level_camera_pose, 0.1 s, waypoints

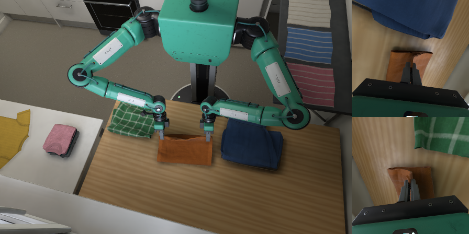R -182 1134 432, -3 88 -48, 6 48 87, 4. L 65 1135 413, -3 87 -50, -7 -50 -86, 3. Base. Camera 1984, -9 90 43, 100 9 0
R454783358497588452506548587004 L516784353497587450493450414003 B500500500

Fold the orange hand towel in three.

R455790361497586449505551586000 L517791356497585448493448415000
